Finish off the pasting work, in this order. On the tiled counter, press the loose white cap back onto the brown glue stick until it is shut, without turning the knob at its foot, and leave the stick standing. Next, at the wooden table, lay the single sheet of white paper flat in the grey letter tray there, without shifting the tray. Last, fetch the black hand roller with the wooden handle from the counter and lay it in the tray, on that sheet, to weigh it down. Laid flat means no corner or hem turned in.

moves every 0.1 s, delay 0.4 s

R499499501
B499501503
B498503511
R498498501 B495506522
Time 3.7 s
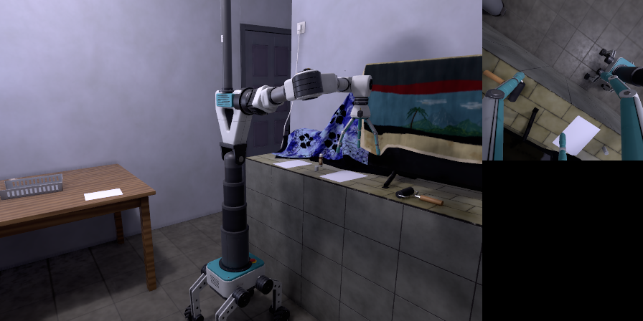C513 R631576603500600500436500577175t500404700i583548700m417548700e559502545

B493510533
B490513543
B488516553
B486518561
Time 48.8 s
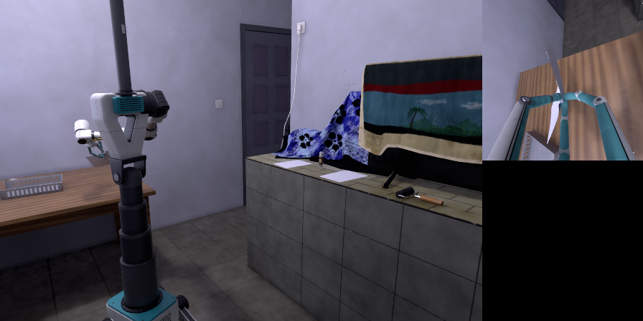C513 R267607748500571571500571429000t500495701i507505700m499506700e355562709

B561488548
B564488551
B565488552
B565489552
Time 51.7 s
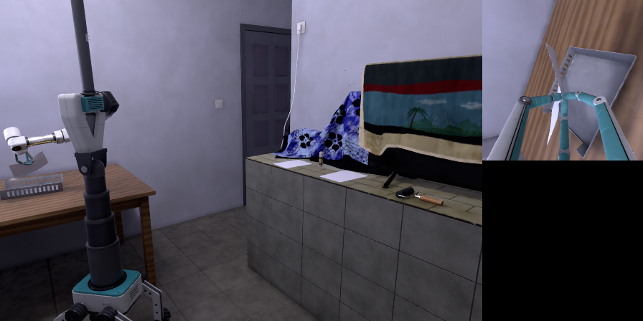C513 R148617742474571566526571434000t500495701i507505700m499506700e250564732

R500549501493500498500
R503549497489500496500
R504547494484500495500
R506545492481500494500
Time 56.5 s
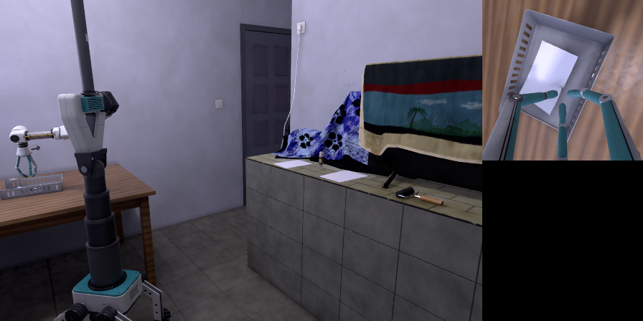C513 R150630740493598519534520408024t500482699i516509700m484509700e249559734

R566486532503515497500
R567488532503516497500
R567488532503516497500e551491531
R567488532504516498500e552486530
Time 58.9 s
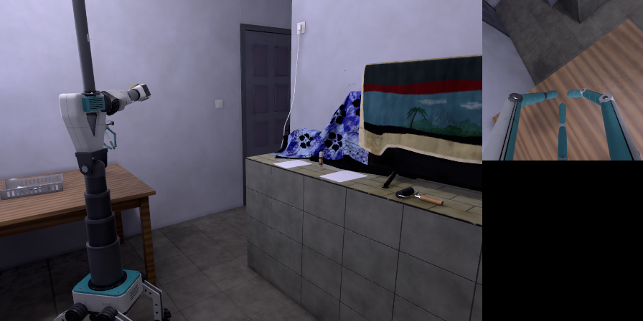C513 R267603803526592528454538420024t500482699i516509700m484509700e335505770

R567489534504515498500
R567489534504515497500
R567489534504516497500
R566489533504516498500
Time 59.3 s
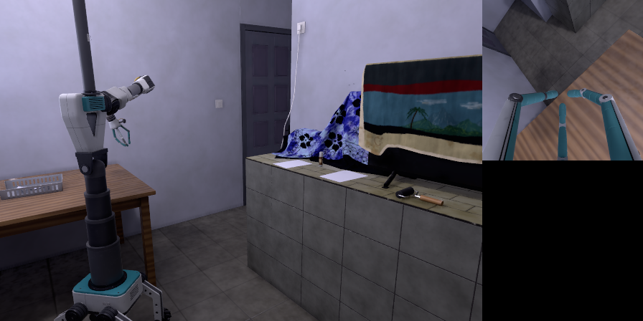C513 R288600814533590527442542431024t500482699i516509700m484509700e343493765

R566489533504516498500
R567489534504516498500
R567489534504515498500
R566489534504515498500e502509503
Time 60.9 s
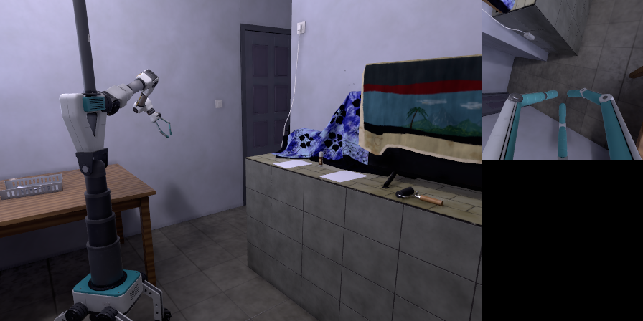C513 R354590849551585516419553475024t500482699i516509700m484509700e350486760

R498499498
hold
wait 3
B499499498
B494498494
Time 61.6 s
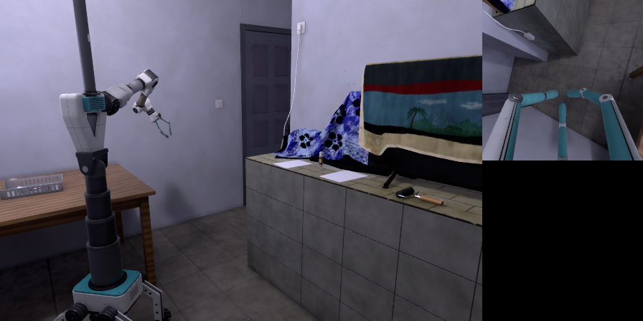C513 R353590849551585516419553475024t500482699i516509700m484509700e350486760

R501499499 B488496487
B482493480
B476490473
B469488466
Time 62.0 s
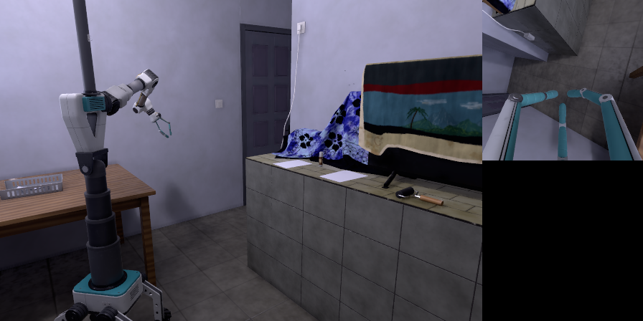C513 R354590849551585516419553475024t500482699i516509700m484509700e350486760

B464486460
B459485454
B453483448
B448482443
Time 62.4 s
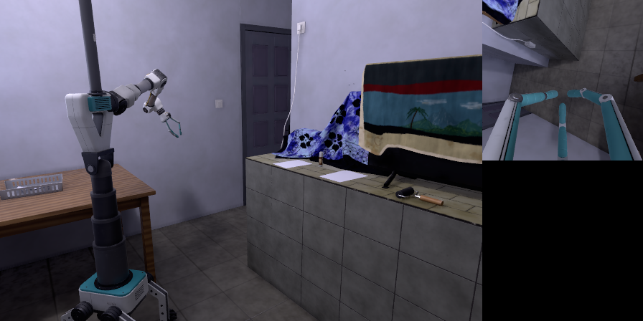C513 R383590847552584511418554482024t500482699i516509700m484509700e372487759

B444481439
B441480434
B437479431
B435478428
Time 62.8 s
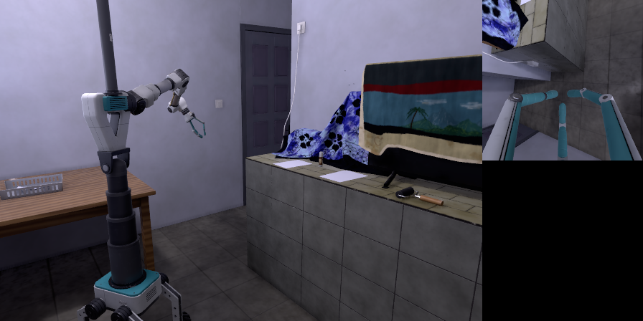C513 R428591839553584505416553493024t500482699i516509700m484509700e401487754

B432477425
B431477423
B429477423
B429477422
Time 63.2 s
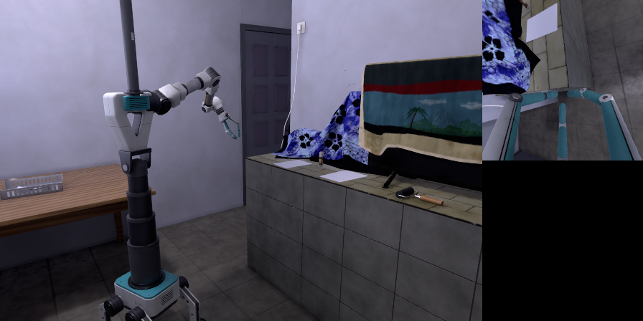C513 R495591816553585494416553509024t500482699i516509700m484509700e450486738

B430477422
B431477423
B432477425
B433478427
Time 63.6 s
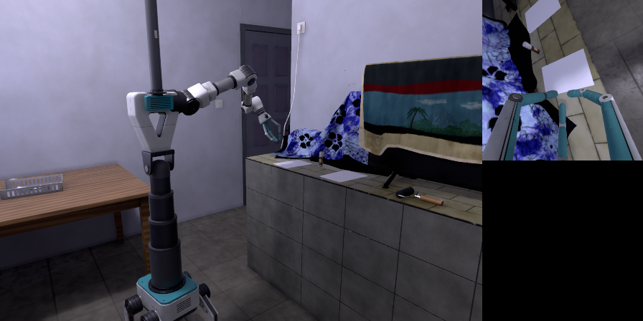C513 R573591766550585481421553531024t500482699i516509700m484509700e515486697

B436479429
B440480432
B444480437
B447481442
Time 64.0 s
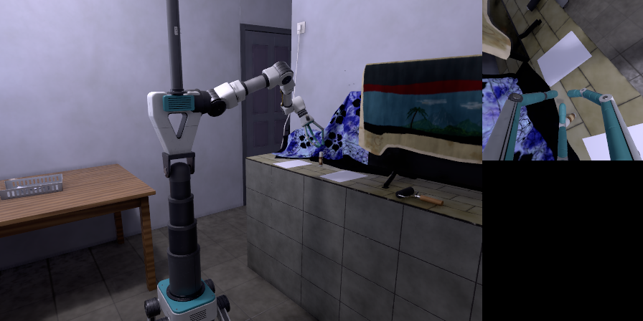C513 R622591715545585471429553546024t500482699i516509700m484509700e547486665

B451483446
B457485451
B463486458
B468488464
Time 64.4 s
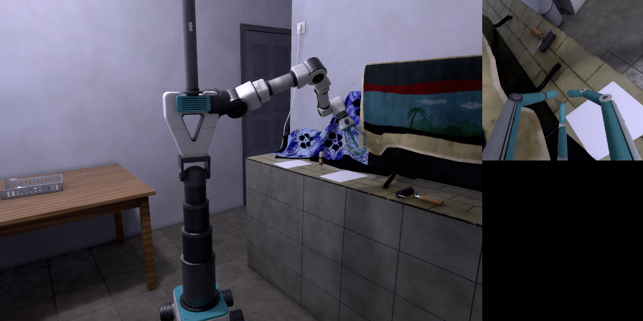C513 R660591656538585463439553559024t500482699i516509700m484509700e577486620

B473490470
B480492477
B486494484
B493497491
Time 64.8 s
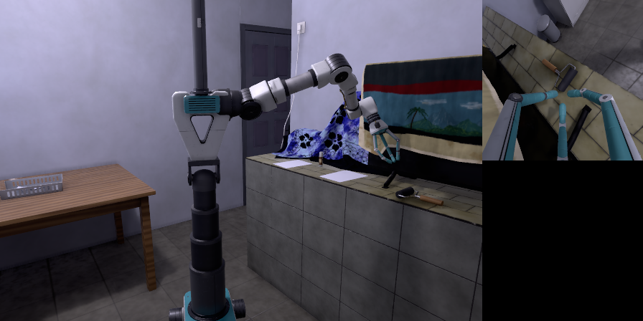C513 R679590610533585458448553567024t500482699i516509700m484509700e594486584

hold
hold
hold
hold
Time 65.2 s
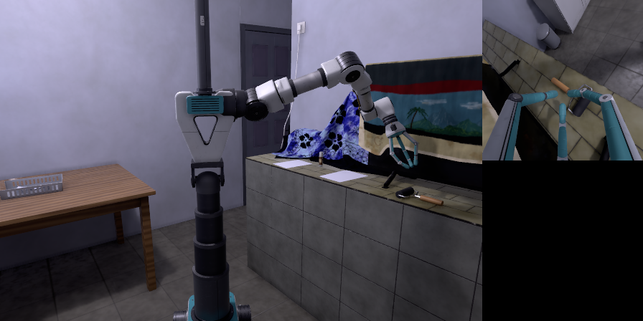C513 R686591588530585456452553570024t500482699i516509700m484509700e600486565

hold
R503506497t500498500i502501500m498501500
R507513493t500492500i507504500m493504500
R513524488t500487500i511507500m489507500
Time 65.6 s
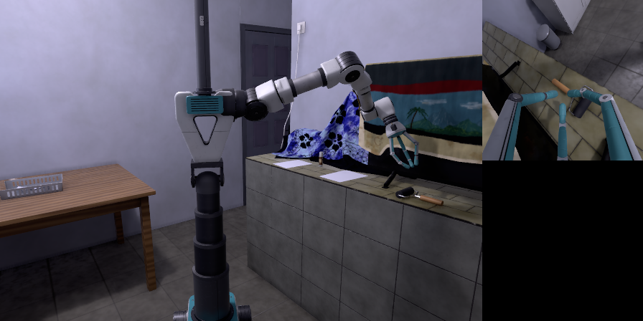C513 R686590588530585456452553570024t500482699i516509700m484509700e600486565

R518532484
R522540481m495503500
R524544479t500499500
R524548479
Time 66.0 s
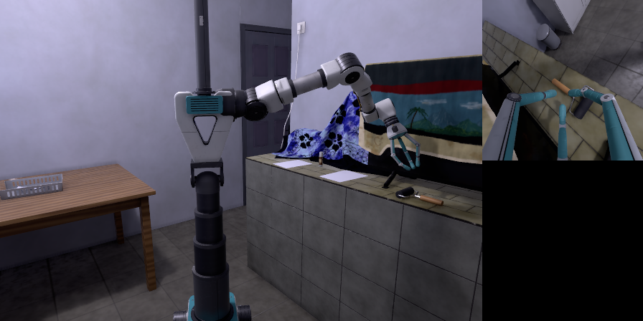C513 R687593587530585456452553570034t500476699i520511700m480511700e601487566

R521549480
R516546484500500500500
R510541488
R505532492
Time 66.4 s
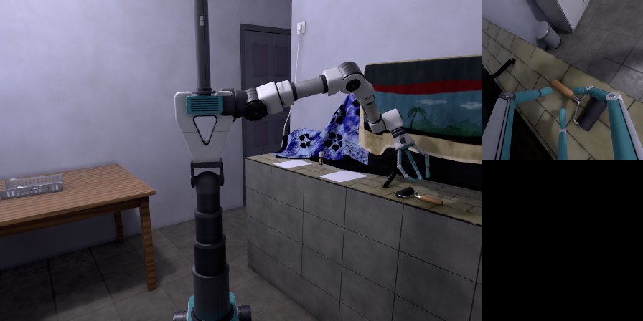C513 R695606582530585456452553570050t500468699i527516700m473516700e603495570

R502523494
R500513496
R498506498
R498501499
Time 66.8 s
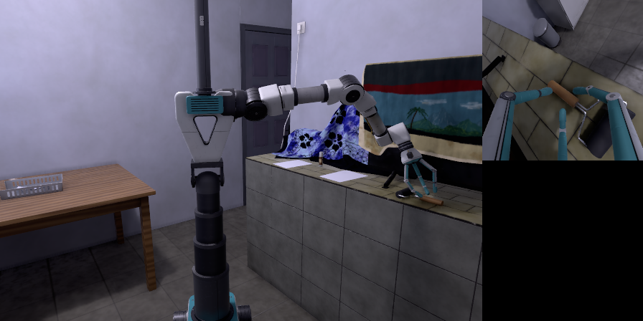C513 R700621577529585456452553570050t500468699i527516700m473516700e606507576

hold
hold
hold
Ri487494500m512494500
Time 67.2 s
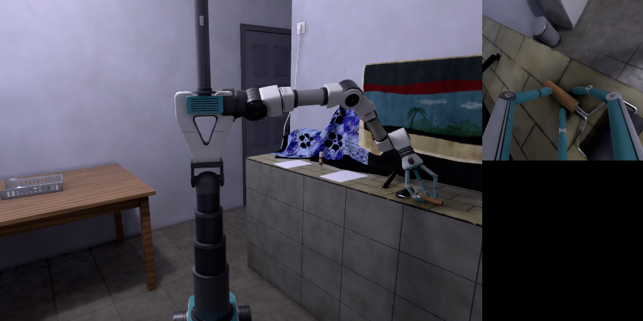C513 R701625576530585456452553570049t500468699i527515700m473515699e606512579

hold
Ri491495501m509495501
Ri496497500m504498500
Ri495497499
Ri493497499m503499500
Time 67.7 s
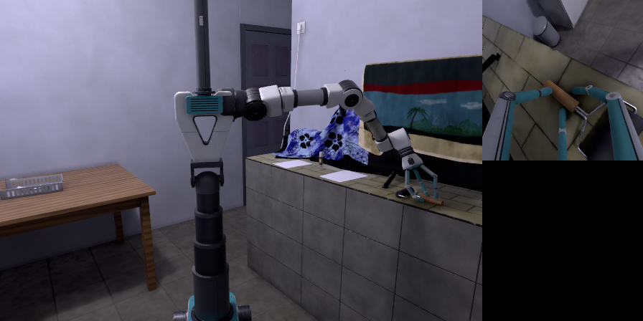C513 R701626576530585456452553570041t500468699i521512700m479512700e606512579

Ri492496499m505498500
Ri492496499m508497499
Rm508497499
Ri493498499
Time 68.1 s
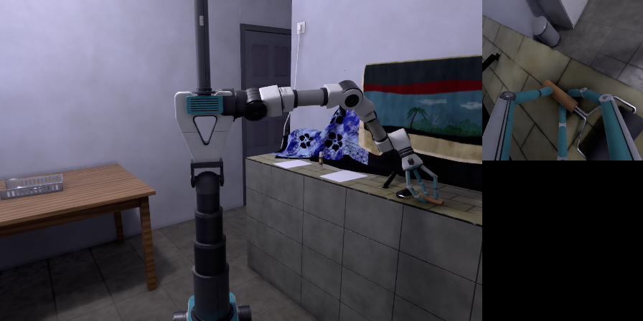C513 R701626576529585456452553570033t500468699i517509700m484509700e606512579

hold
hold
hold
hold
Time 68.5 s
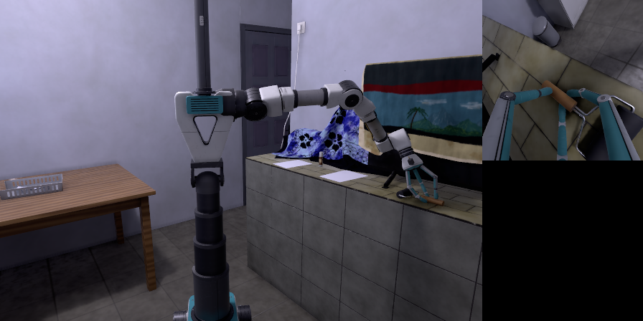C513 R701626576530585456452553570032t500468699i515508701m484508701e606512579

hold
R497498498
hold
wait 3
Ri490496498m510496498
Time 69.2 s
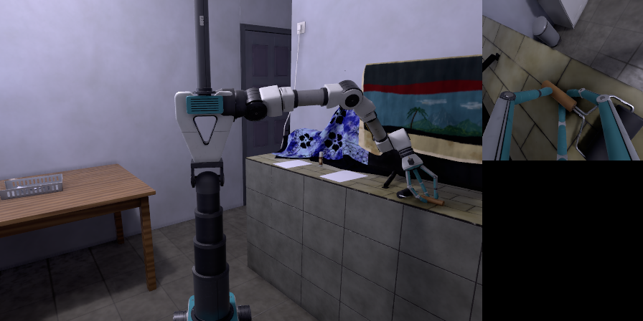C513 R701626576529585456452553570031t500468699i515507702m484508701e606512579

Ri480490492m521490492
hold
Ri480492493m520493493
Rt500503500i480495493m520495493
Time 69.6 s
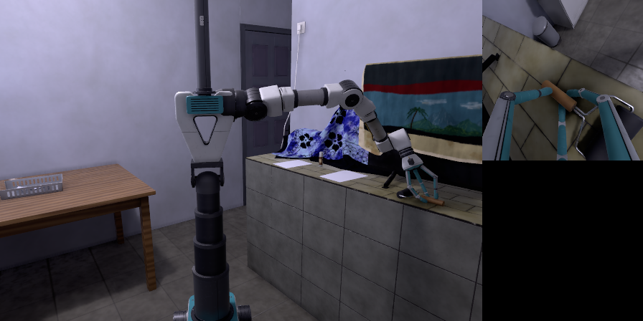C513 R701626576529585456452553570031t500468699i515507702m484507702e606512579

hold
hold
hold
hold
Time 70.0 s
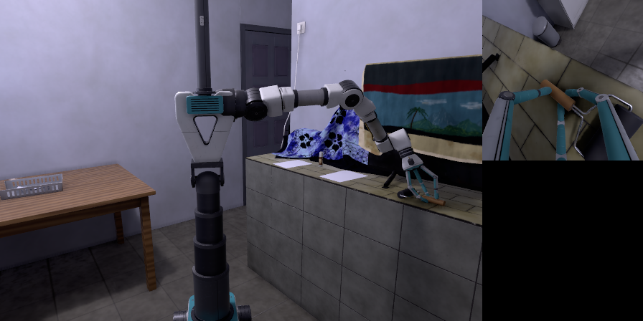C513 R701626576530585456452553570030t500467700i515504701m485504701e606512579

hold
hold
R497497499
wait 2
R497487499
R497476500
R498460499
R496448500
R490440501501501500500
R482439504501502500500
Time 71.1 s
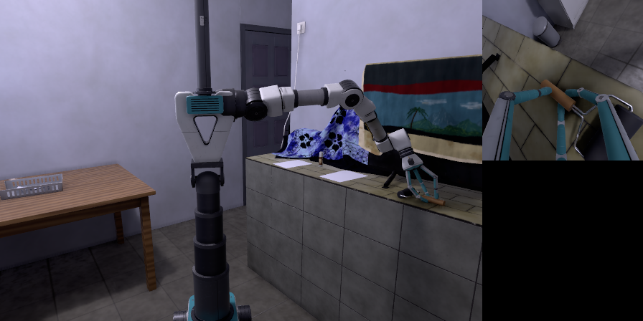C513 R701625576530585456452553570030t500467700i514505701m485505701e606511579

R471448507501508500500
R463461510500514500500
R457474512500519500500
R453484514500522500500
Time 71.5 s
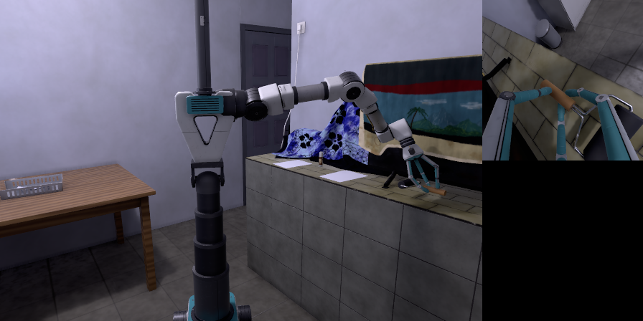C513 R700610576530585456453553570030t500467700i514505701m485505701e604498571

R452488514500523500500
R451490514500524501500
R453490513500523501500
R455492512501522501500
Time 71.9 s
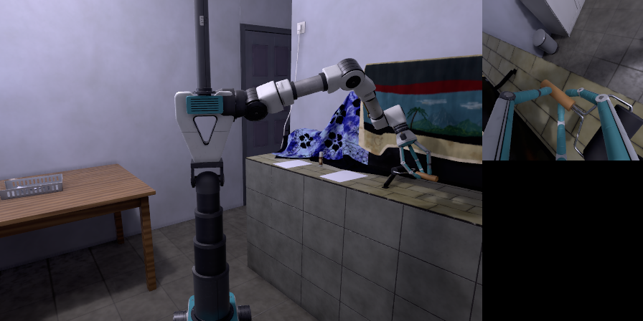C513 R689598579524585452463553576030t500467700i514505701m485505701e602490568

R461493510501518500500
R469494507500515500500
R479495505
hold
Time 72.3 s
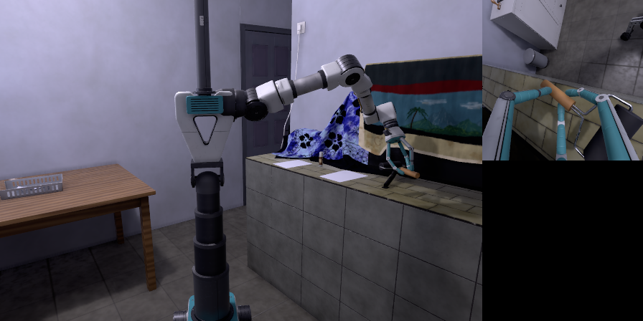C513 R673595583511585448484553583030t500467700i514505701m485505701e601488568

hold
hold
R498498500501501500500
hold
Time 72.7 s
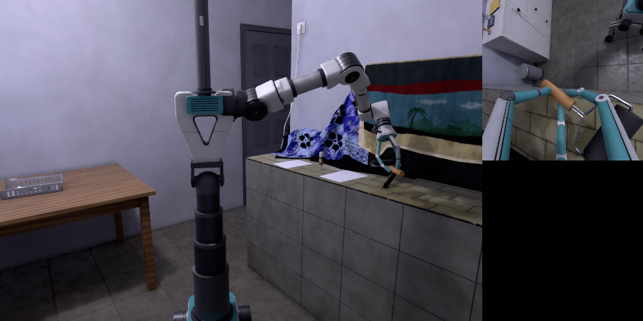C513 R664594585503585447496553585030t500467700i514505701m485505701e600487567

hold
hold
B502501502
B505501507
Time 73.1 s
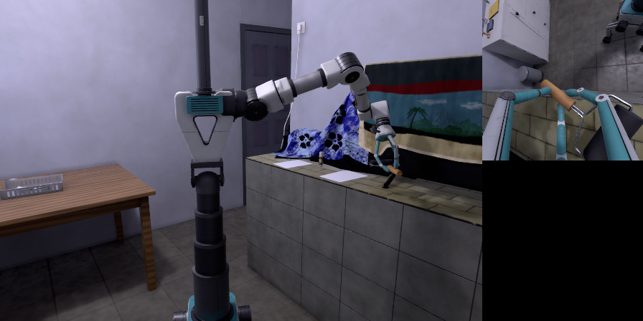C513 R663594585502585447497553585030t500467700i514505701m485505701e600487567

B510502513
B514503518
R498498501 B518505523
B522505529
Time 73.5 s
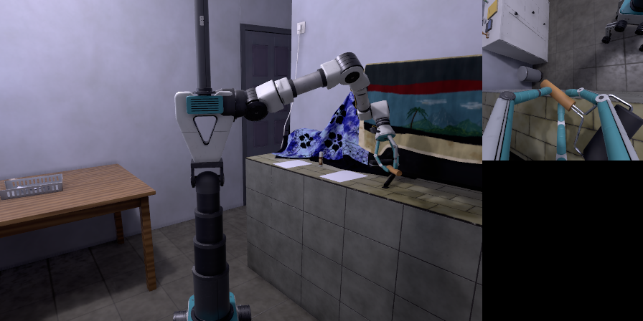C513 R663594586502585447497553585030t500467700i514505701m485505701e600487568

B526506534
B529507539
B532509543
B536510548
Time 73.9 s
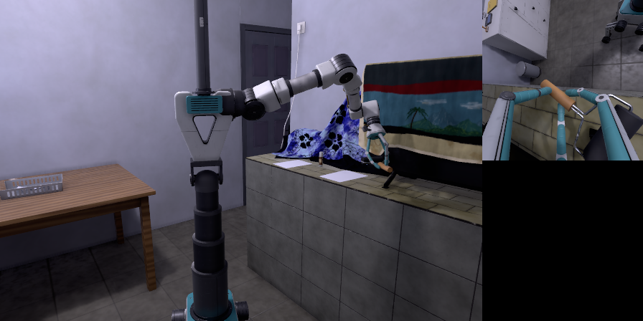C513 R659594604505585448492553585030t500467700i514505701m485505701e598487580

B540510553
B543511557
B545512561
B548514565
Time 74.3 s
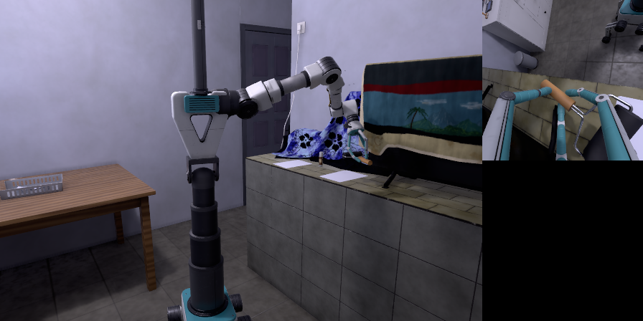C513 R645594645512585449480553583030t500467700i514505701m485505701e587486615

B551514568
B554515571
B556516574
B558517577
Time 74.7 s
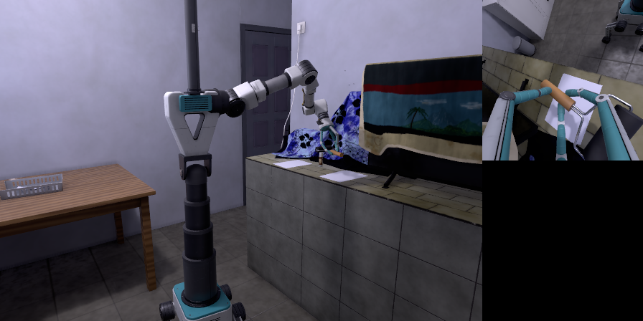C513 R623594688520585451468553579030t500467700i514505701m485505701e573486644

B559517580
B561518582
B562519584
B563519585
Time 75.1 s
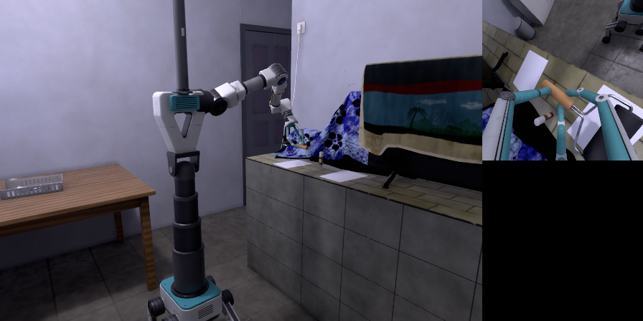C513 R581594742530585457452553570030t500467700i514505701m485505701e543486687

B564519587
B565519588
B565520588
B565520588
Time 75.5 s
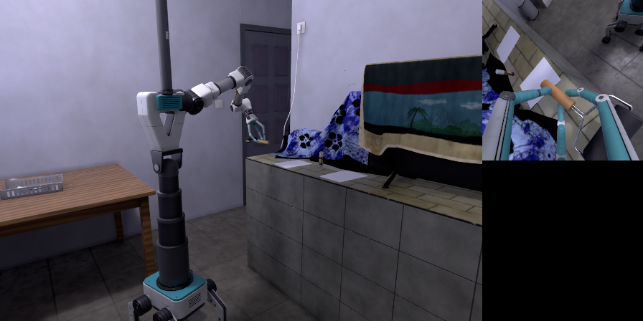C513 R521594790540585465436553556030t500467700i514505701m485505701e498486727

B565520588
B565519587
B565519586
B564519585
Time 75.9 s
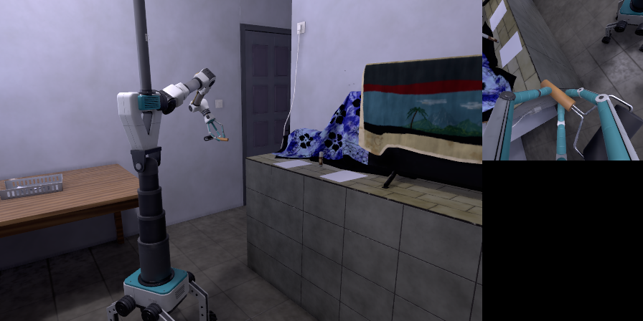C513 R447594824548585477424553538030t500467700i514505701m485505701e441486757

B562518584
B560518583
B559518580
B558517577
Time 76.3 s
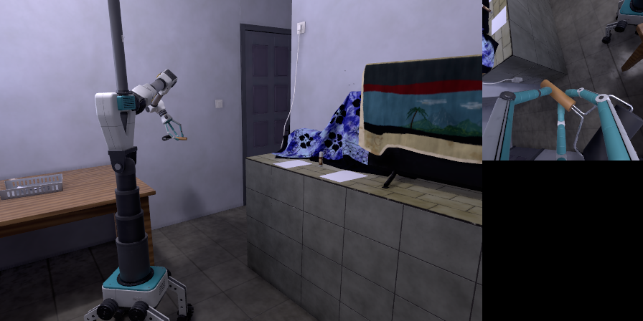C513 R366594837552585490417553517030t500467700i514505701m485505701e378486770

B556516575
B554515572
B551514569
B548513565
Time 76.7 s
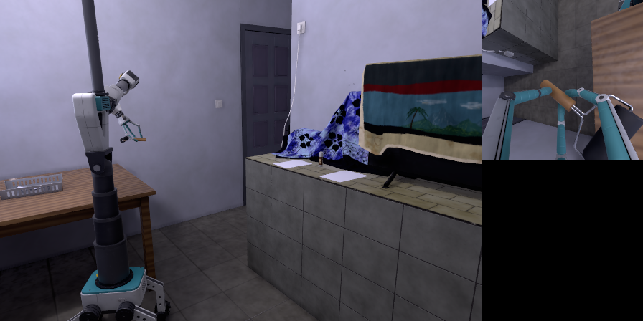C513 R282594828553585504415553494030t500467700i514505701m485505701e303486766

B546513562
B543512558
B540511553
B536510548
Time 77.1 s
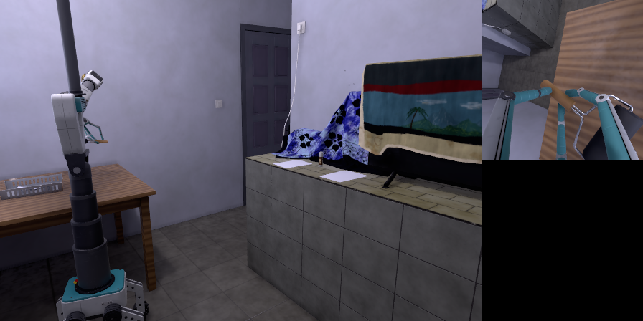C513 R227594809551585514418553478030t500467700i514505701m485505701e265486754

B533509544
B529507540
B526506535
B522505529
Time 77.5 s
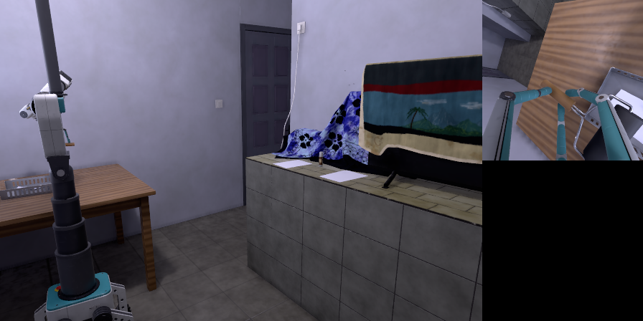C513 R181594783548585522423553465030t500467700i514505701m485505701e226486735

B518504524
B514503519
B511503514
B507502508
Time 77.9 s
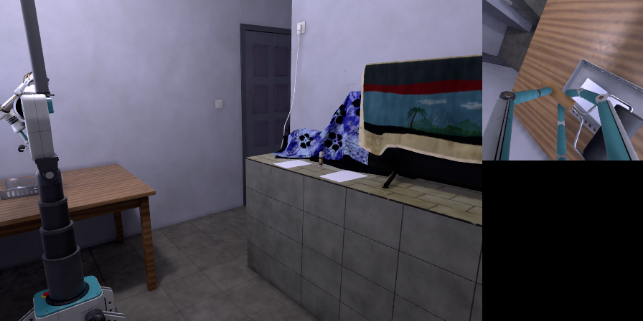C513 R153594761545585528427553456030t500467700i514505701m485505701e202487717

hold
hold
hold
hold
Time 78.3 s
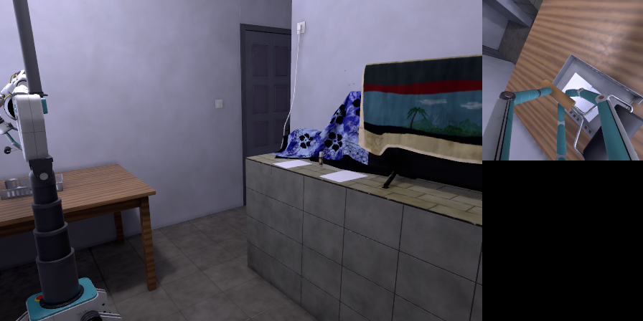C513 R141594751544585530430553453030t500467700i514505701m485505701e190487708

hold
hold
R502499499
R503507501500501500500
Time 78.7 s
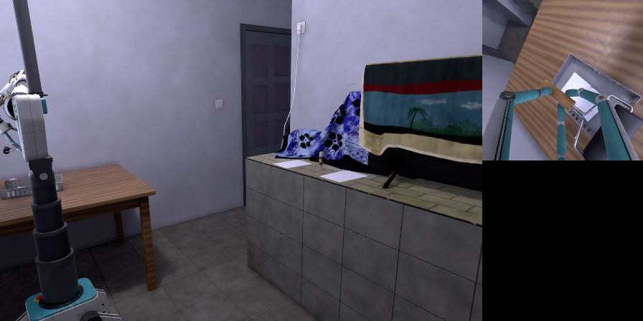C513 R141594750543585530430553452030t500467700i514505701m485505701e189487707

R505517504500502500500
R508531507500503500500
R510542511500504500500
R512553513500505501500
